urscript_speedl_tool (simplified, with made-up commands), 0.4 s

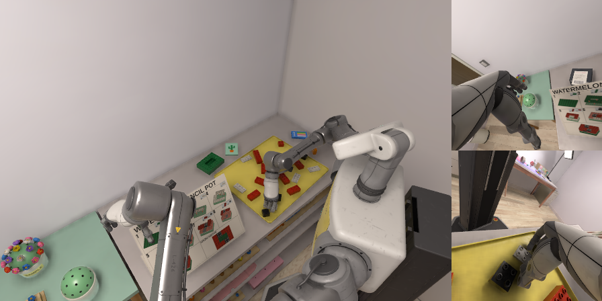R 211 1102 795, 0 100 0, -16 0 -99, 20, tips 15 25 122, 17 76 123, 7 47 80, -11 43 71. L -262 675 412, 0 100 0, 91 0 -41, 104, tips 9 10 133, 25 -112 135, 6 -113 135, -11 -113 131. Base. Camera 1913, -1 68 73, 100 1 0

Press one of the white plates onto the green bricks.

right: speedl(in_tool([0.001, -0.001, 0.001, 0.00, 0.00, 0.00]), a=5)
right: rq_move(227)
right: set_thumb([0.002, 0.015, 0.000])
right: set_index([0.001, -0.015, 0.000])
right: set_middle([0.000, 0.000, 0.000])
right: set_ring([0.000, 0.000, 0.000])
left: speedl(in_tool([0.000, 0.000, 0.000, 0.00, 0.00, 0.00]), a=5)
left: rq_move(0)
left: set_thumb([0.000, 0.000, 0.000])
left: set_index([0.000, 0.000, 0.000])
left: set_middle([0.000, 0.000, 0.000])
left: set_ring([0.000, 0.000, 0.000])
set_base([0.000, 0.000, 0.000])
